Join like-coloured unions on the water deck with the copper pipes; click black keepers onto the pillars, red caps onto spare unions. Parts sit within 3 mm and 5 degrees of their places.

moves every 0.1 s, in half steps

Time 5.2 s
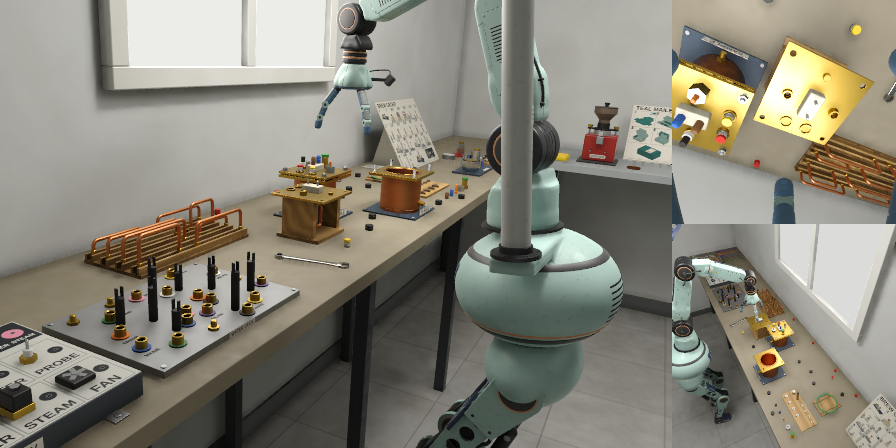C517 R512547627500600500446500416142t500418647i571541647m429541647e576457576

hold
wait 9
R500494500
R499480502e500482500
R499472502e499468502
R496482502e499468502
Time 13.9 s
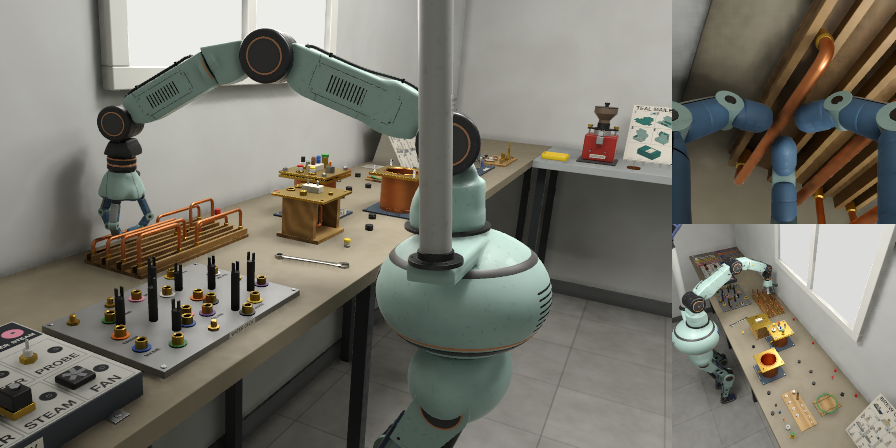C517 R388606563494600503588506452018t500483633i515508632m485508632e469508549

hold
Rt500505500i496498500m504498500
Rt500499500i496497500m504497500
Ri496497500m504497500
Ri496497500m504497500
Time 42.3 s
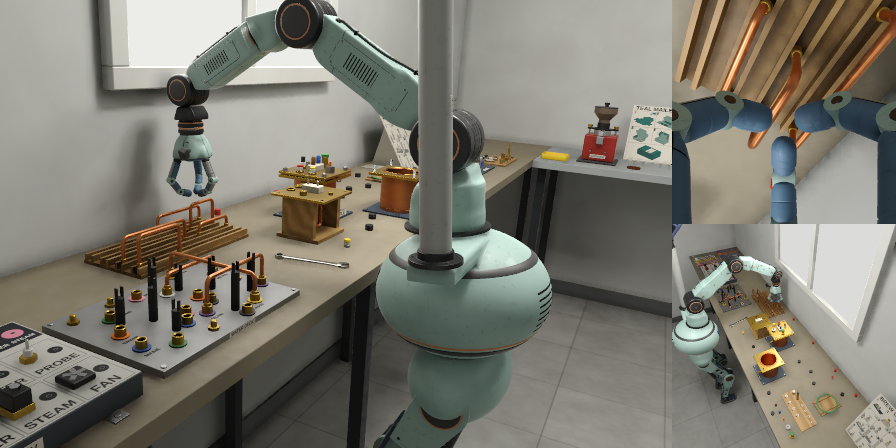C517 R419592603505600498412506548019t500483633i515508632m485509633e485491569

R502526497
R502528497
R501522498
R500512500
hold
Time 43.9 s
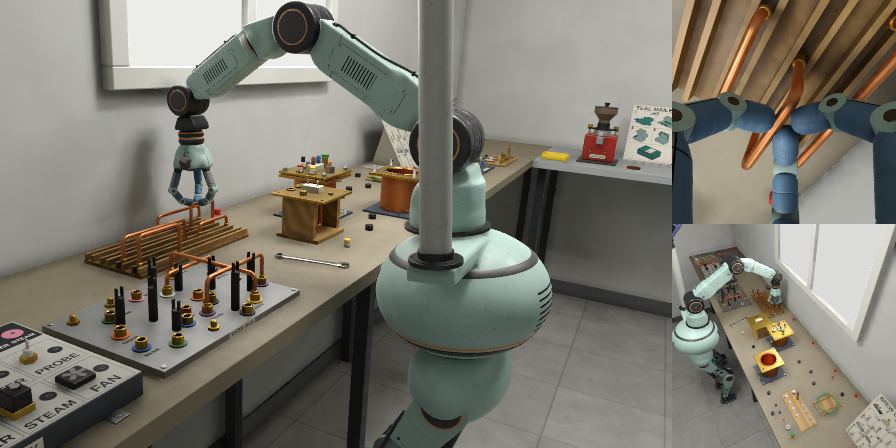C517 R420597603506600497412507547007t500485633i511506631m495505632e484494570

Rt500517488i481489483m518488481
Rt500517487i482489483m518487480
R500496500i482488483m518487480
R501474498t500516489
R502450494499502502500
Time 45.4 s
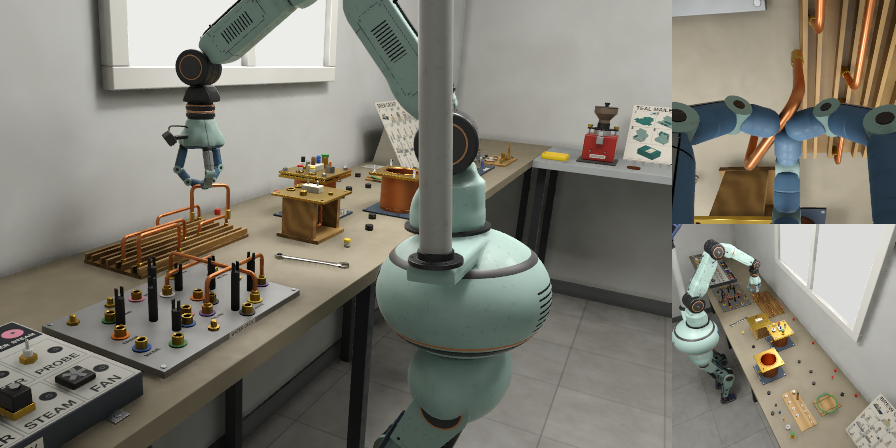C517 R434577560502600497456504590002t500488631i507506630m496505631e502467548

R533492403500540500500
R533492403498542499500
R532490405497542501500
R532488405499540502500
R532486405500540500500
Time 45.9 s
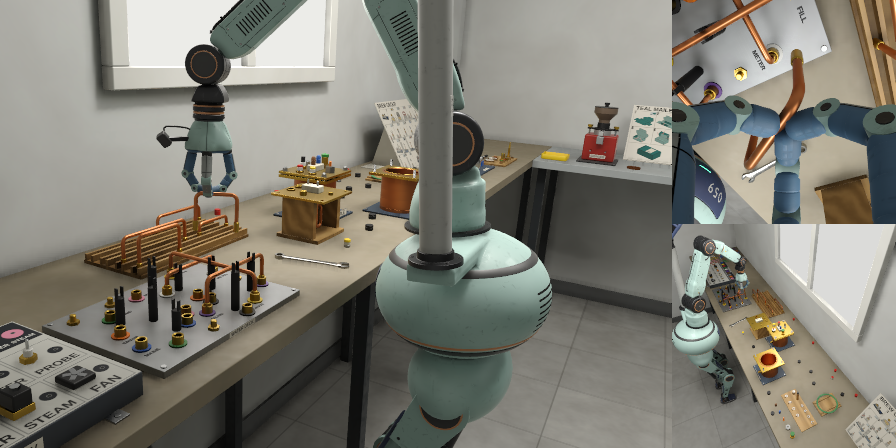C517 R442575533500600496493504600002t500488631i507506630m496505631e510460538

R532486405498540499500
R532500405498540499500
R532518408497540501500
R530534411497540501500
R528542414498538499500
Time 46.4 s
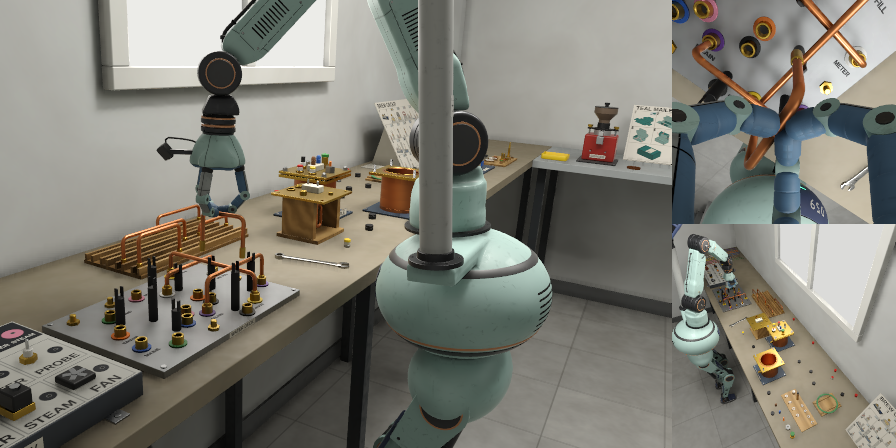C517 R451579508498600496530504595002t500488631i507506630m496505631e514458530

R526546423498532499500
R522548433497528501500
R515546457497520501500
R509540480
R503524492
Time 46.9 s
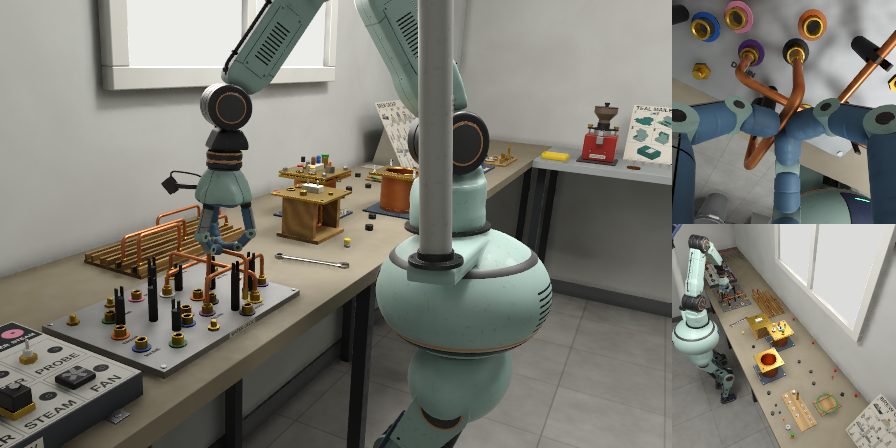C517 R455591495498600495547505588002t500488631i507506630m496505631e508462522

R500508500500502500500
hold
R500498500
hold
R503500499499500497500
R504502501502500494500
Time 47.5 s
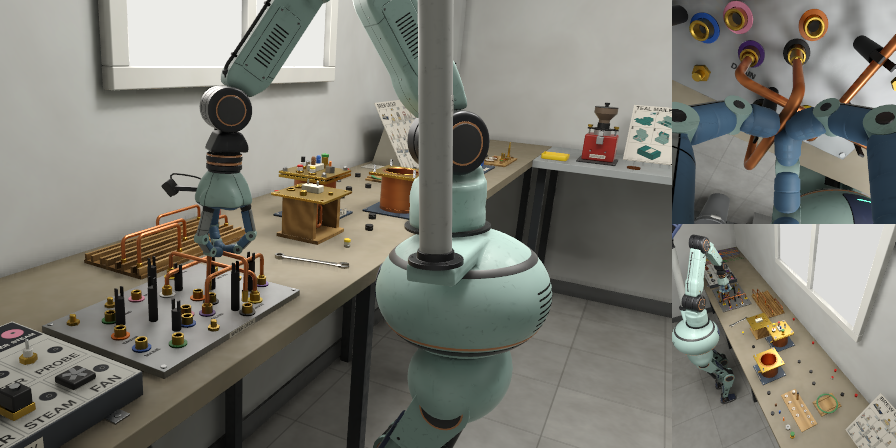C517 R455591495498600495548505588002t500488631i507506630m496505631e507462522

R503508499
R501512498501498498500
R500516500
R500516500500500500500
R500516500
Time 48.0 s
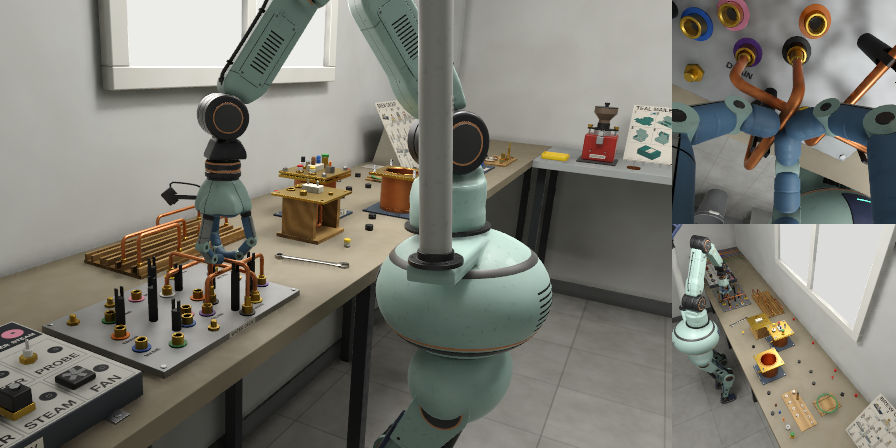C517 R456594495501600496547503588002t500488631i507506630m496505631e505464521

R500512500
R500506500
hold
R500500500
hold
Rm518487481
Rt500511493i488491488m512490487
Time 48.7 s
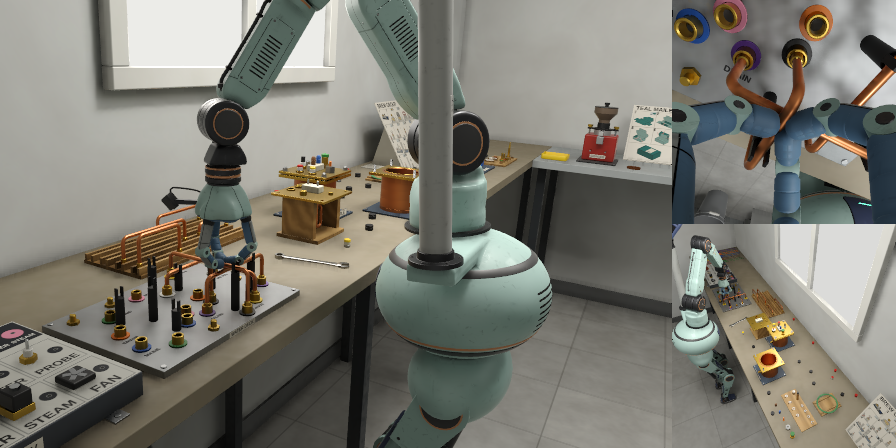C517 R456596495501600497547503588002t500488631i507506631m496505631e503465520

Rt500502498i498498497m499497496
Rt500495501i507502501m490503501
Rt500494502i508503502m488504502
Rt500495502m488504503
Rm494502501
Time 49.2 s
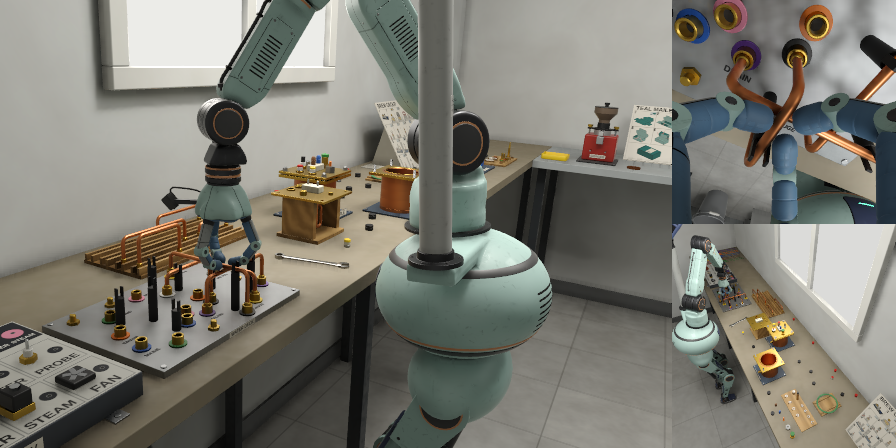C517 R456596495501600496547503588018t500483633i514508632m486509633e503465520

Rt500499500m499500500
Rt500501500
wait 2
R498476503500498500500
R496458512500496500500
R492468533500486500500
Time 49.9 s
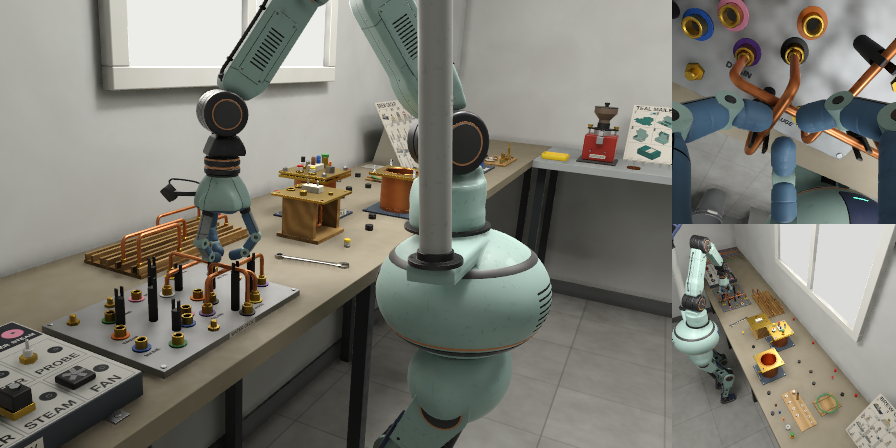C517 R455591496500600496546503589019t500483633i515509632m485509632e506463522

R485490557500474500500
R476504581502464501500
R472508597502458501500
R472510604502454501500
R473510606502452501500
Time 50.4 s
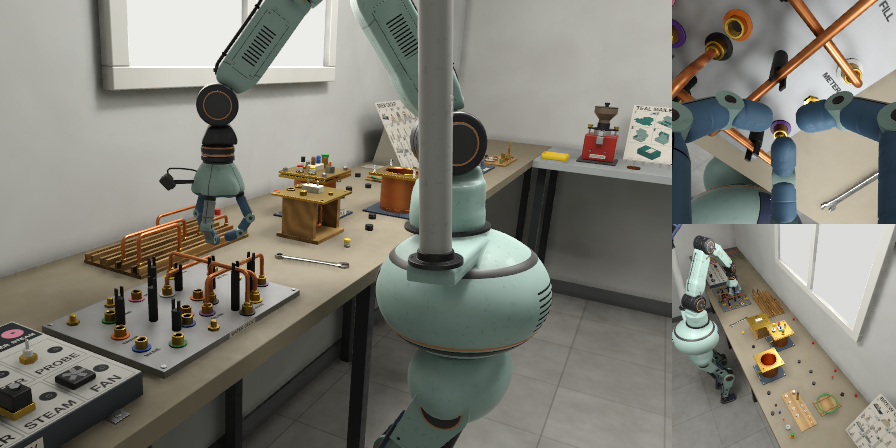C517 R450591515501600497518503598019t500483633i515509632m485509632e504463531

R472510604502452501500
R472510604502452501500
R472510604502452501500
R470510606502452501500
R470510606502452501500
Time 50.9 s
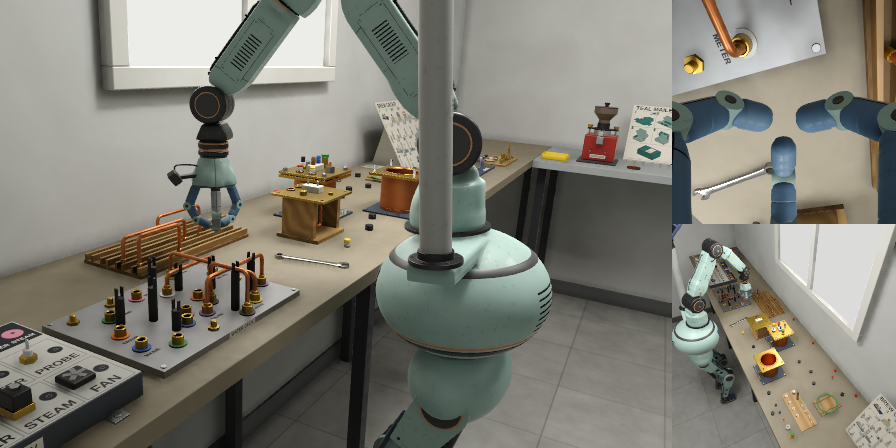C517 R441594547501600498469502595019t500483633i515509632m485509632e499468543

R470510606503452502500
R472510604503452502500
R472510604502452501500
R470512603502454501500
R470510603502454501500
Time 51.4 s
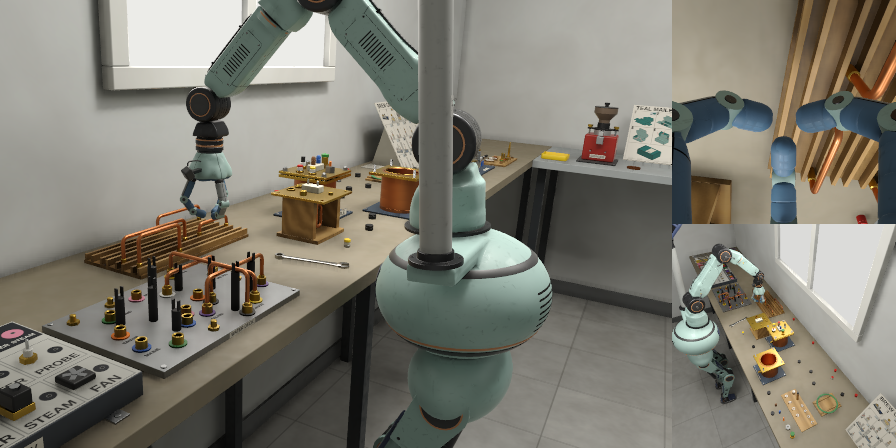C517 R433597577501600499431501572019t500483633i515509632m485509632e493476557

R473510596502456501500
R477510586502460501500
R483512559502474501500
R492512533503486499500
R496508512503494499500
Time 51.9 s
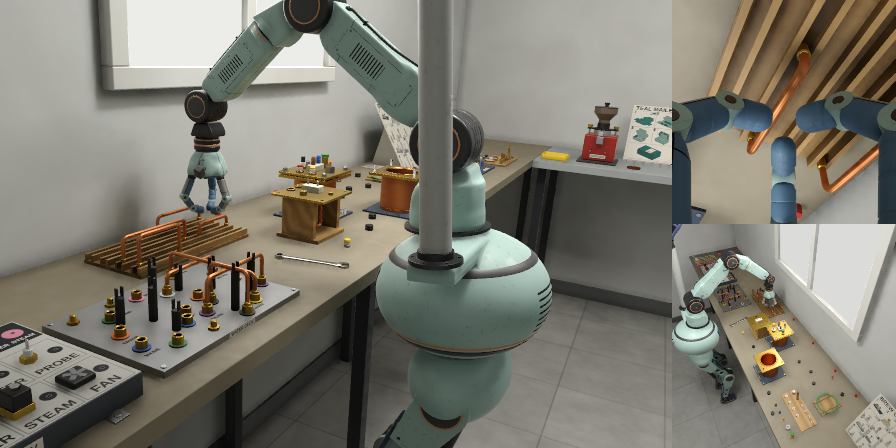C517 R428599595501600500413501549019t500483633i515509632m485509632e489484566

R499502502502498501500
R500502500
hold
R500500500
hold
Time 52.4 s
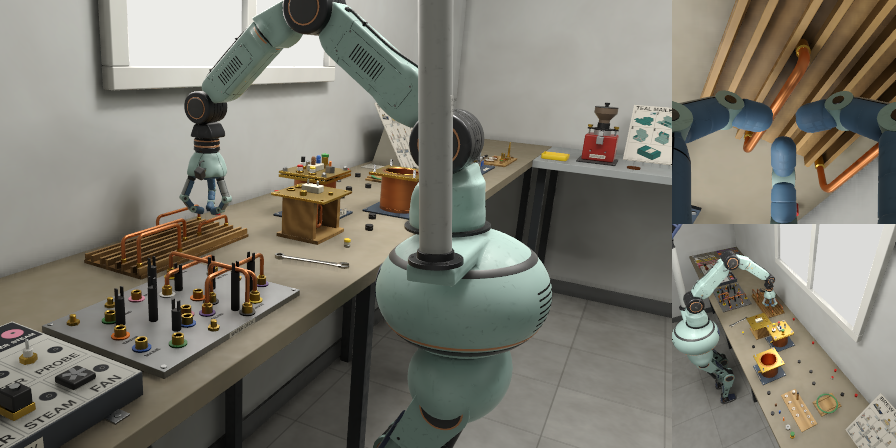C517 R428600596500600501412500548019t500483633i515509632m485509632e489484566

R501508498
R502522497497500501500
R501528498
R502526501
R500516500
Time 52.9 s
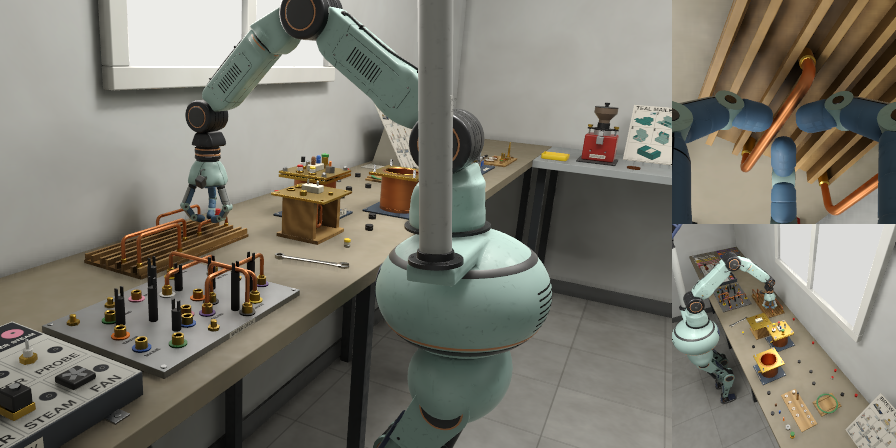C517 R428605596500600499412500548019t500483633i515509632m485509632e488487567

R501508498
hold
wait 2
Rt500505499i496497500m504498500
hold
Rt500505500m504498500
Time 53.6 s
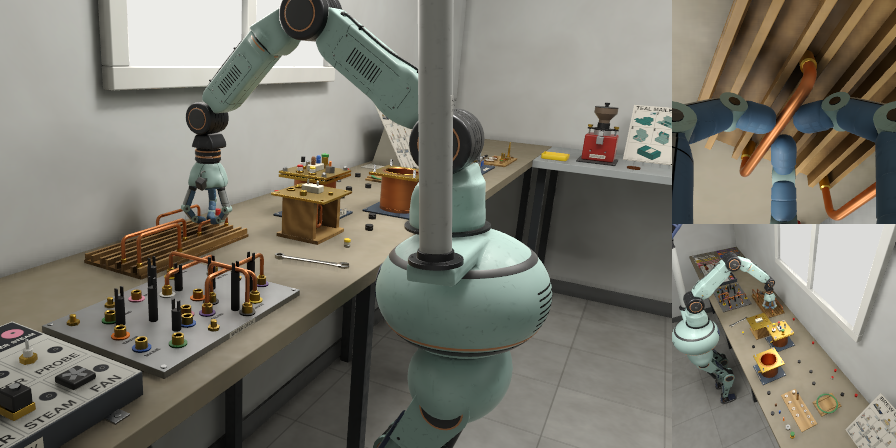C517 R428606596500600499412500548015t500485633i514508633m486508633e487487567

Rt500499500i496497500m504497500
Ri495497500m504497500
Rm505497500
Ri495497499m505497499
R500500500i495497499m505497499
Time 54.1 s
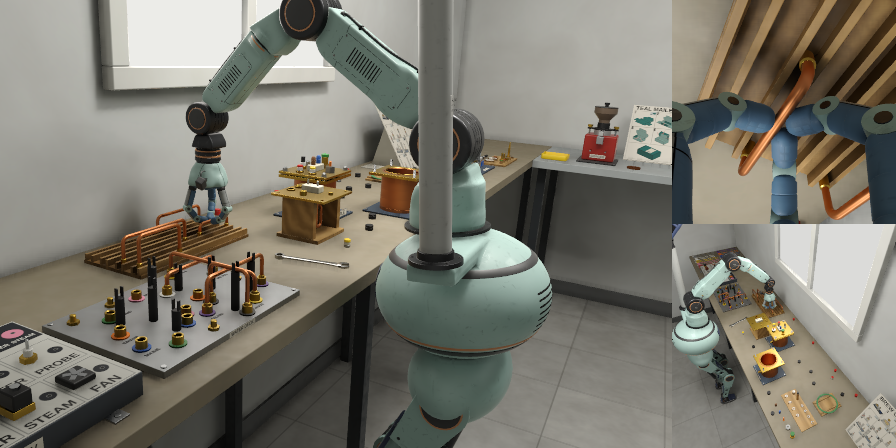C517 R428606596500600499412500548007t500484633i508505633m492505633e487487567

Rt500503498i496497497m504497497
Rt500510493i488493489m512493489
Rt500516488i481489480m519489480
Rt500517488i479488478m521488478
R500486500t500517488m520488479
R499458497t500516489
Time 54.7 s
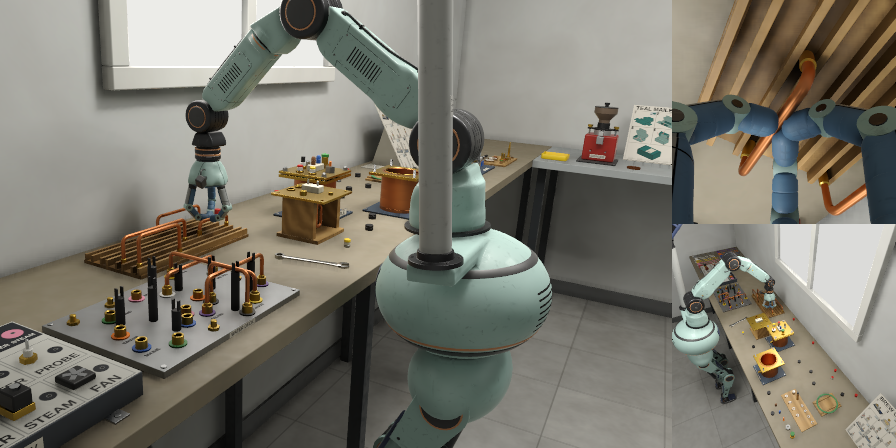C517 R428604596500600499412501548002t500487631i505504631m495504632e488487567

R501448484
R502460462
R503474436
R504480410
R506482397
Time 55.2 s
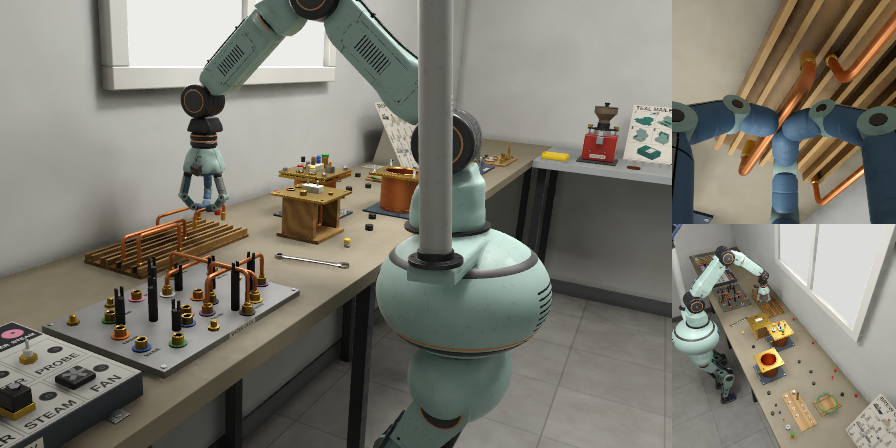C517 R429595579500600500412500548002t500487631i505504631m495504632e492478559

R508482394
R506480392500500500500
R506480392
R506482392
R506482392
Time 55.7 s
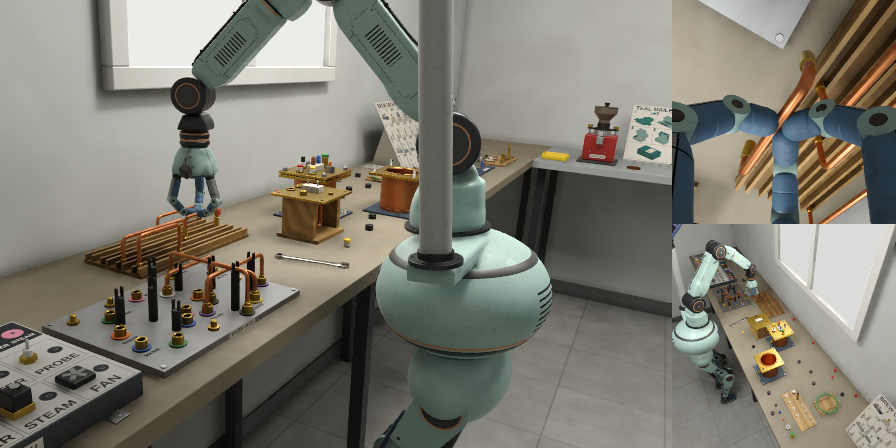C517 R431590550500600500412500548002t500487631i505504631m495504632e496471545

R506482392
R505482394
R505482394
R507480395
R505480394500500500500
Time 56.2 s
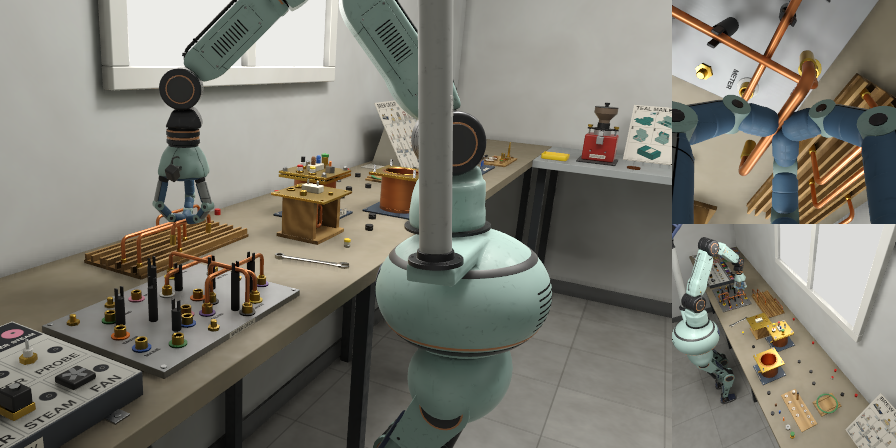C517 R433585520500600500412500548002t500487631i505504631m495504632e499467532

R506482392
R507486391
R505492394
R505502394
R505516394
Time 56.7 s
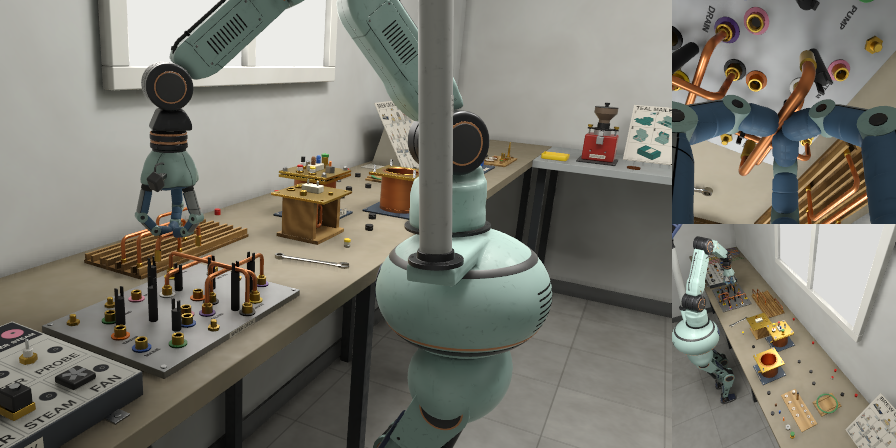C517 R434583491500600501412500548002t500487631i505504631m495504632e499469519

R506530397
R506542400
R506546407500498500500
R506548414
R505546433
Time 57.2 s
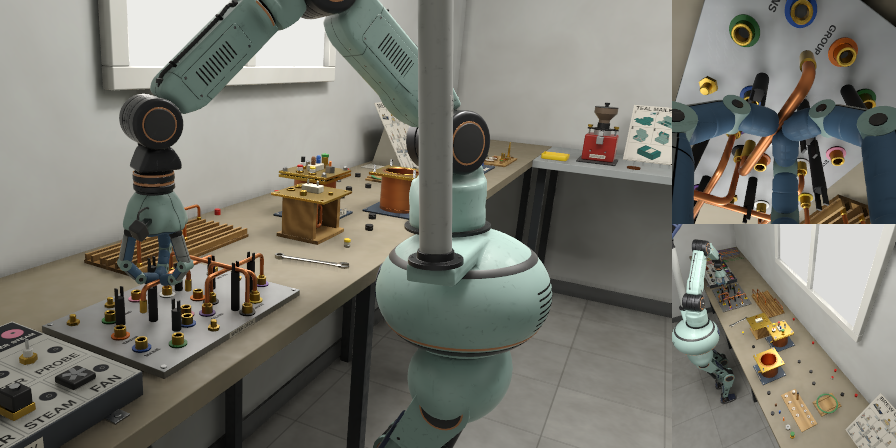C517 R436595465500600501412500547002t500487631i505504631m495504632e493478504

R503544461
R501530484
R499514497
hold
hold
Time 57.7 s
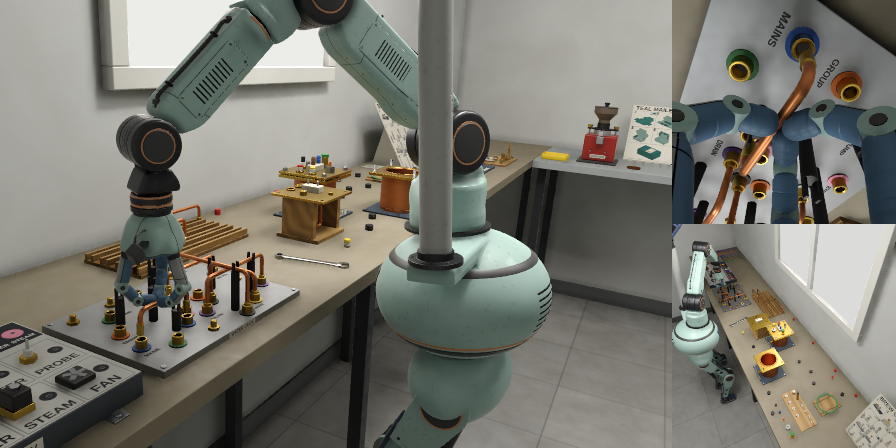C517 R436600461500600501412500547002t500487631i505504631m495504632e491483500

hold
R501500498496500495500
R502502497493502493500
R501506498495502494500
R500510500
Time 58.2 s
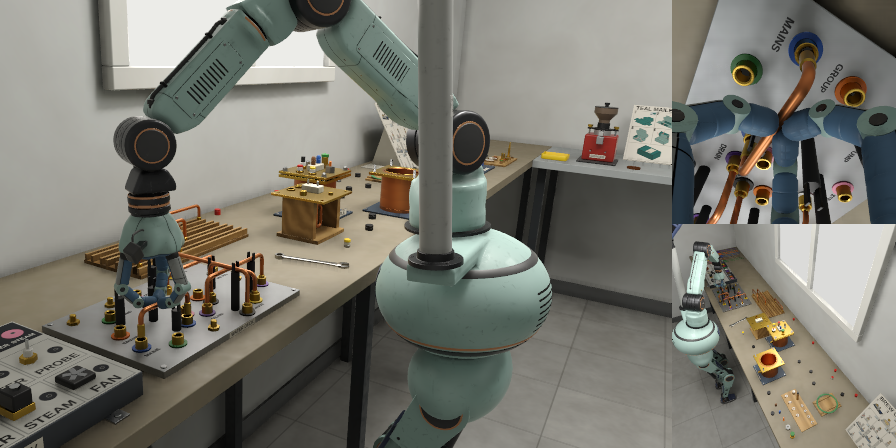C517 R436601461504600497412505548002t500487631i505504631m495504632e490484501

R500514500
R500516500
R500516500
R502514501
hold
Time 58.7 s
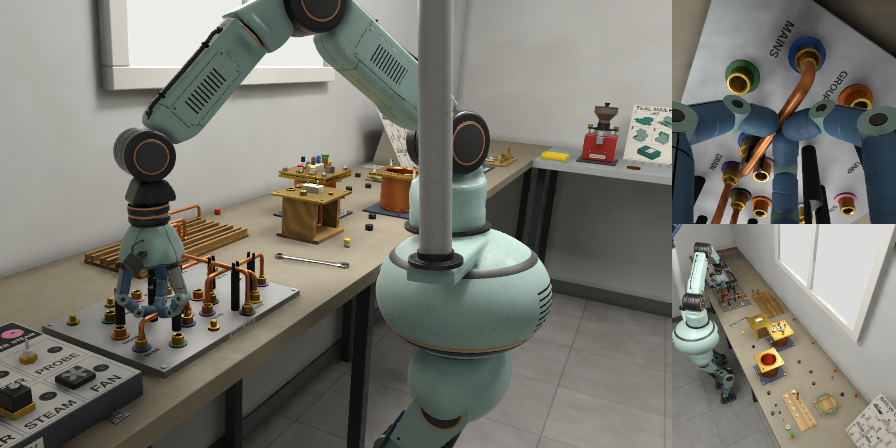C517 R436605461504600497412505548002t500487631i505505631m495504632e488486500

hold
R500500500
hold
Ri481487480m520487480
Rt500511492i486491486m514491486
Rt500502498i499498496m501498496
Rt500496501i509504500m491504500
Rt500495501i510504501m490504501
Rt500496502
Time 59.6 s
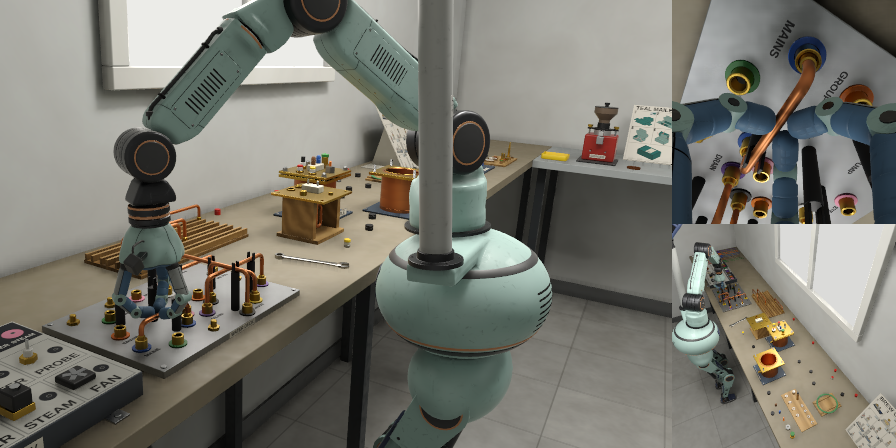C517 R436605461504600497412505548012t500484632i511507631m489507631e488486500

Rt500498501
hold
hold
hold
R499474504
R498448510
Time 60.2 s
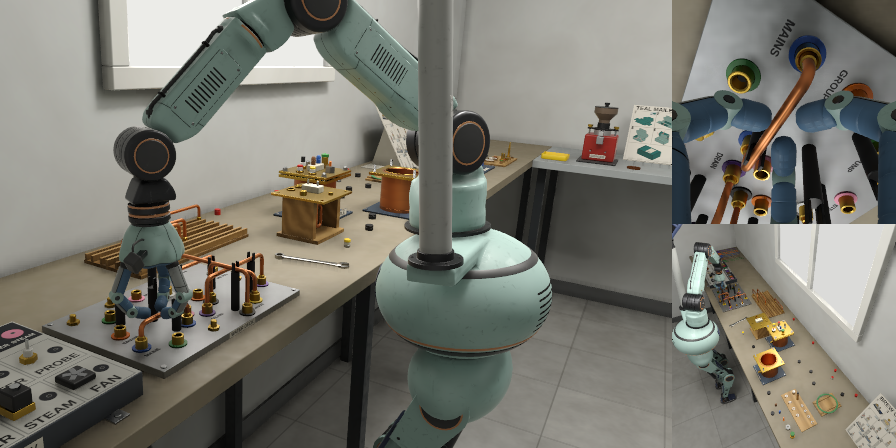C517 R436603461504600497412505548019t500482633i515509632m485509633e489485500

R493444534
R488456560
R481464580
R478470592502500501500
R478476599
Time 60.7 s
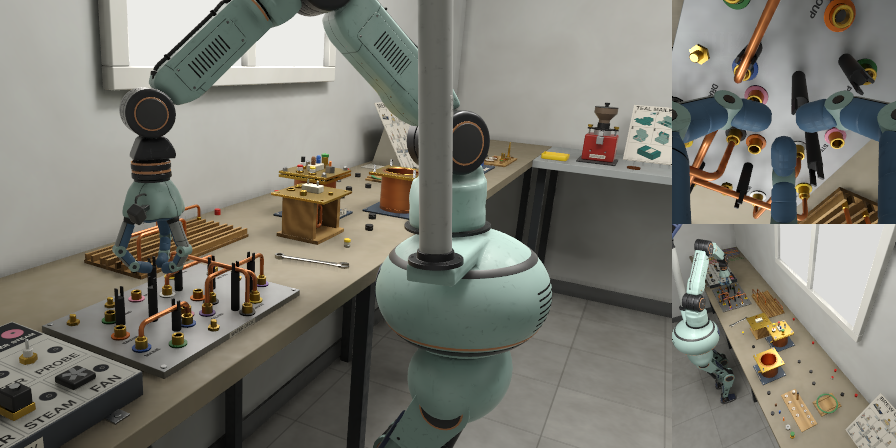C517 R433591478504600497412505548020t500482633i515509632m485509633e492476511

R479482600
R479492600
R479500600502500501500
R478504602
R477506601
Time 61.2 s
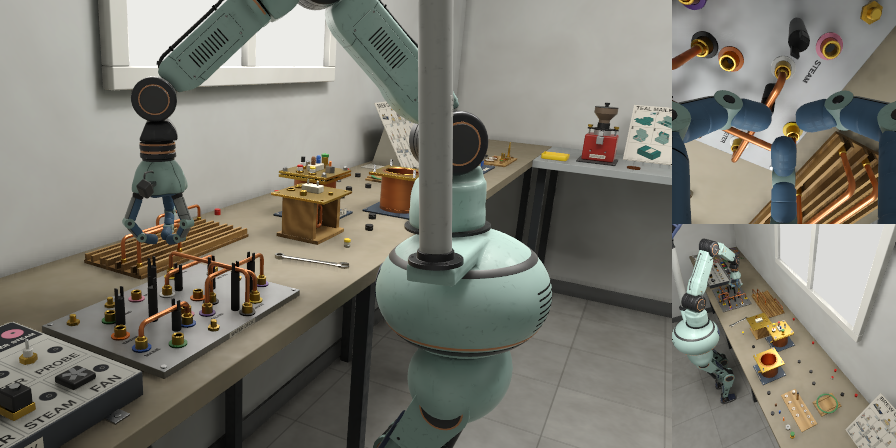C517 R427589506503600497412504548020t500482633i515509632m485509633e492474525

R477506601
R478506602502500501500
R479506600503500502500
R479506600
R478506602
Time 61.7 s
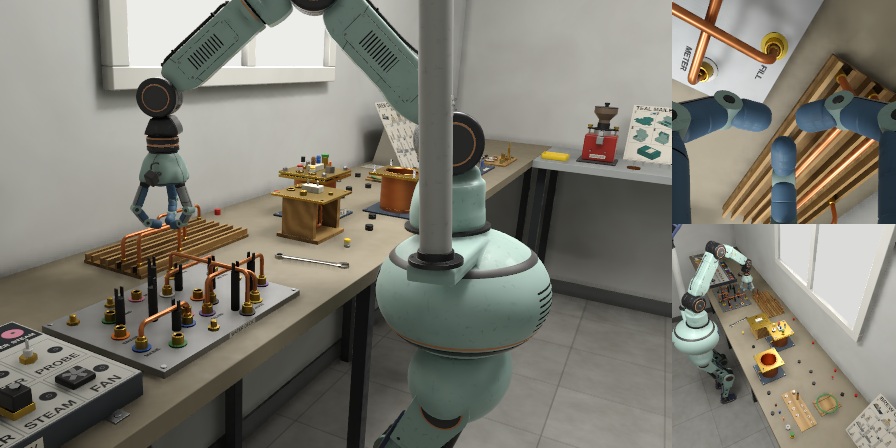C517 R421590534502600498412503547020t500482633i515509632m485509633e489476537

R478504602
R478506602502500501500
R478508602
R478508602
R478508602503500502500
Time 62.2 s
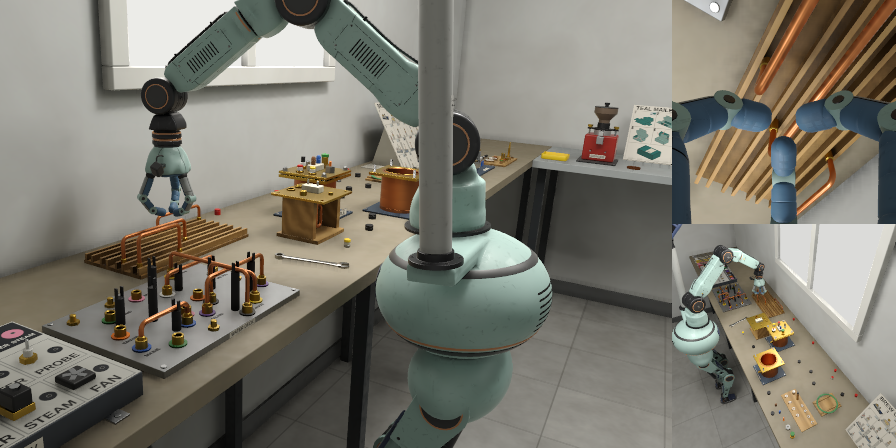C517 R416592559502600499412502547020t500482633i515509632m485509633e485482550

R478508599504500505500
R479508597504500505500
R481510598505500506500
R481510598506500509500
R480510593505500511500
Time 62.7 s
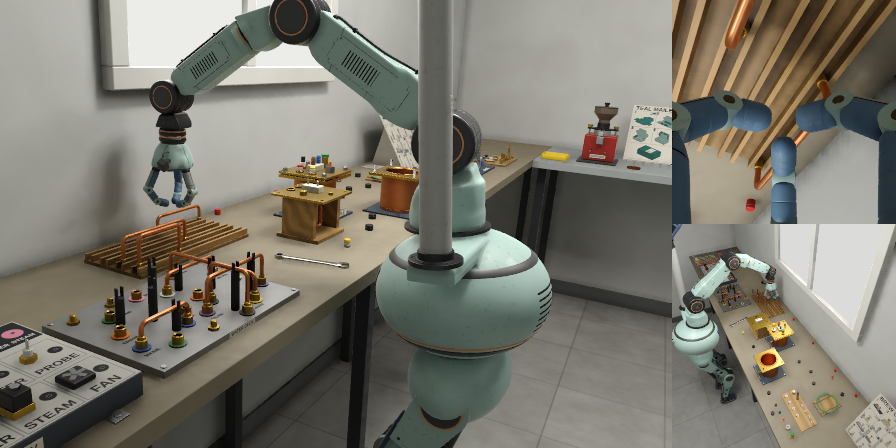C517 R410594587498600502412497547020t500482633i515509632m485509633e483490562

R483510581506500509500
R489508551503500502500
R495506525499500497500
R496508512496500492500
R497506505494500488500
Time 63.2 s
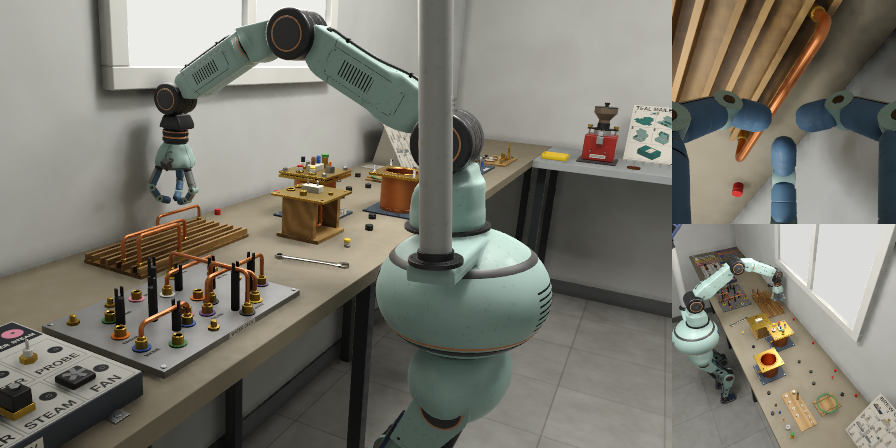C517 R406596603496600502412496547020t500482633i515509632m485509633e480498568

R498506499497500491500
hold
R501500498500500500500
hold
R500502500
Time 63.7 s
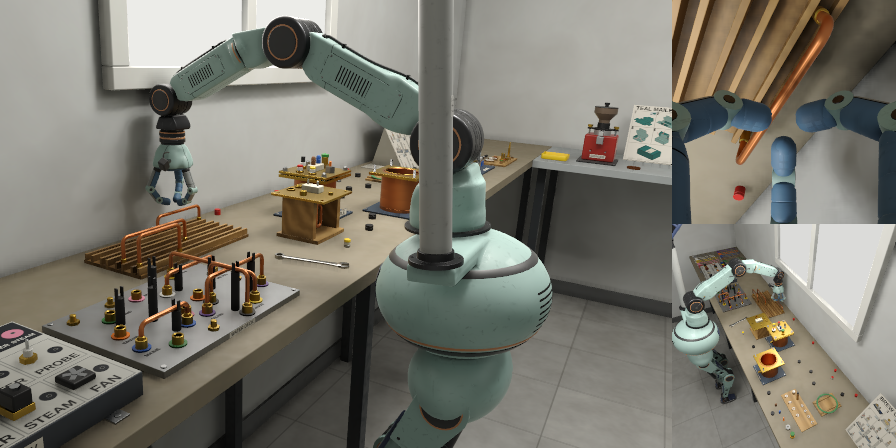C517 R406597603500600500412500547020t500482633i515509632m485509633e479501569

R501512498
R504524498499500502500
R504526498
R503522499
R500512500
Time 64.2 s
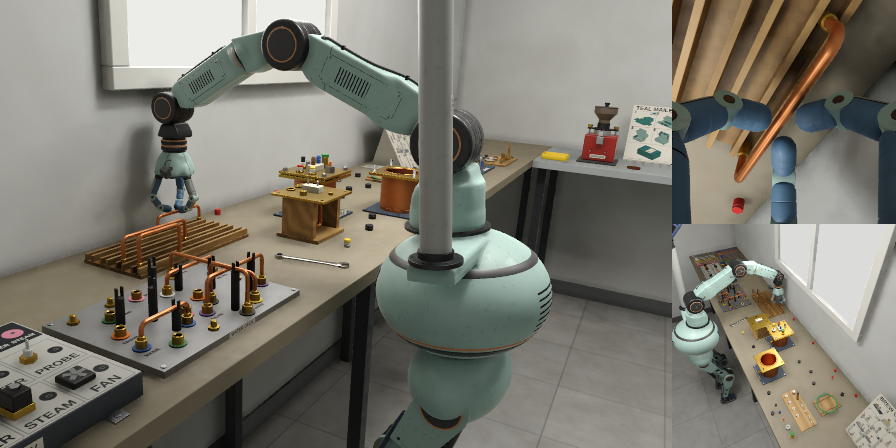C517 R407602602500600500412500547020t500482633i515509632m485509633e478502569

hold
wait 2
Rt500506500i496498500m504498500
hold
Rt500505500i496498500m504498500
Rt500500499i496498500m505497500
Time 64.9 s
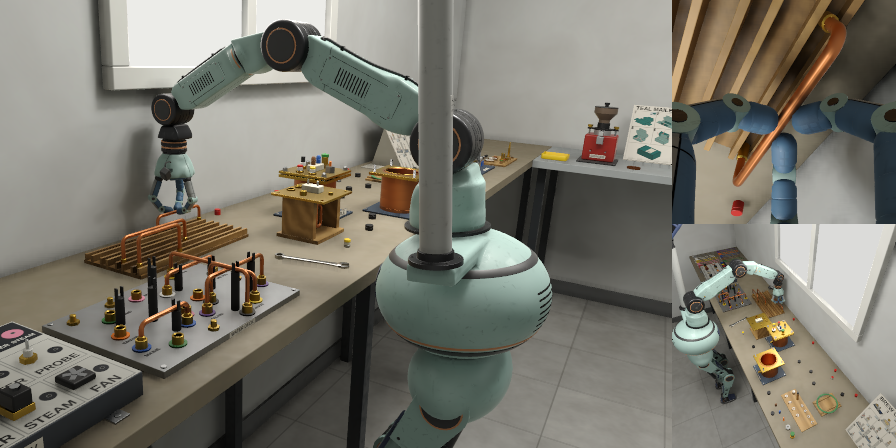C517 R407603602500600500412500547012t500487633i512507633m488507633e478503569

Ri496497500
R500502500t500499500i496497500m505497500
Ri496497500m505497499
Ri496497500m505497499
Ri495497499m504497499
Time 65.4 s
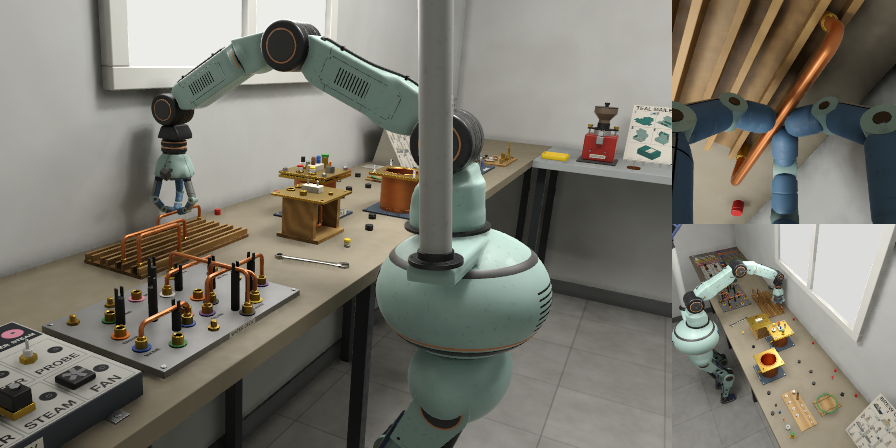C517 R407603602500600500412500547006t500485633i508505633m493505633e478503569

Rt500507496i492495493m508494493
Rt500514490i484491484m516490484
Rt500519486i479488476m522487476
R501486498501500503500t500517487i480488479m520488478
R499460497503500509500t500516488m520487479
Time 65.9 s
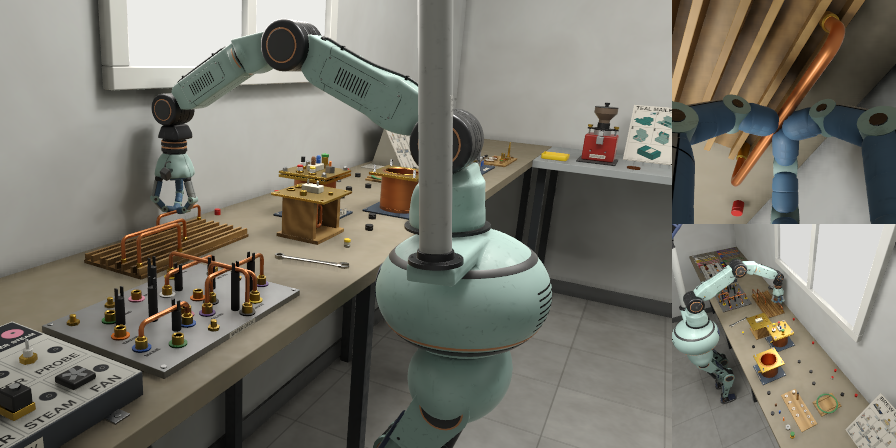C517 R407602602499600500412499547002t500487632i506505632m495504632e479502569

R503444485505496511500t500517488
R507448461504488505500i480487479m520487478
R510454436501480498500
R512458419498474492500
R515460408498470492500
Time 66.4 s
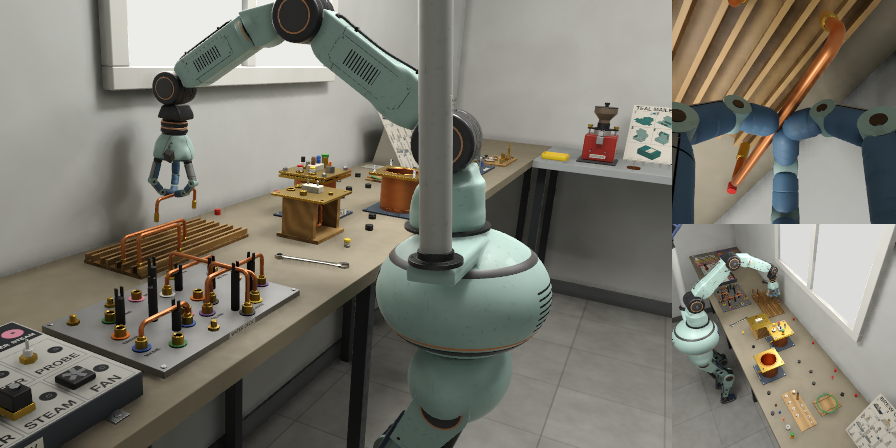C517 R409589590496600502406496535002t500488632i506505632m495505632e484488561

R515462401497468493500
R517468402496468495500
R517476402498466496500
R516482399499466497500
R517486395498466499500
